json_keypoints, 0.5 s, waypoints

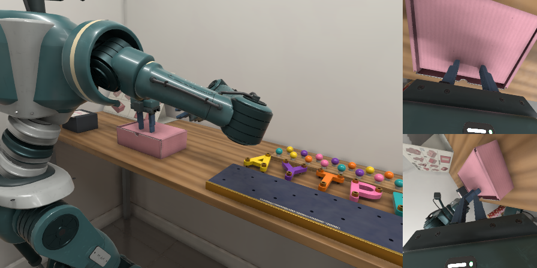R 406 -168 174, 22 83 -51, -32 -43 -84, 18. L 396 -22 90, 9 0 -100, -5 -100 0, 47. Base. Camera -376 -691 408, 83 46 -31, 50 -86 7
{"right": {"points": [379.5, -268.5, 234.8, 412.1, -160.4, 190.1, 399.9, -176.5, 158.2]}, "left": {"points": [385.1, -21.8, 209.2, 394.7, -55.6, 89.7, 398.1, 11.2, 89.8]}, "base": [0.0, 0.0, 0.000]}

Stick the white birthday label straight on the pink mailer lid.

{"right": {"points": [378.7, -268.9, 233.8, 411.8, -160.7, 189.8, 399.6, -176.5, 157.8]}, "left": {"points": [377.0, 6.3, 274.9, 402.7, -7.1, 156.1, 420.5, 34.8, 164.3]}, "base": [0.1, 0.1, 0.000]}
